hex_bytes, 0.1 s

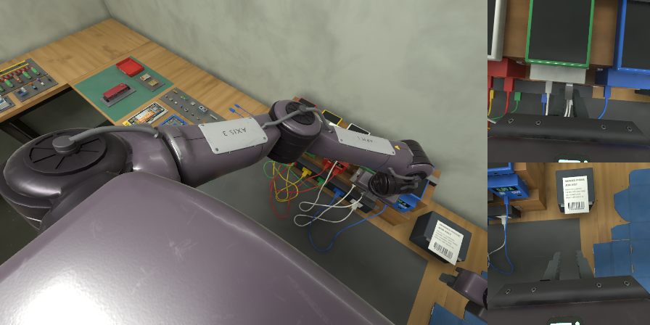R 501 573 8, 21 94 27, 78 0 -63, 28. L 410 648 279, 22 94 27, 77 1 -64, 14. Base. Camera 1587, 0 85 52, 100 0 0

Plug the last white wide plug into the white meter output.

800800800800800800BF482180780A800800800FF5800800800
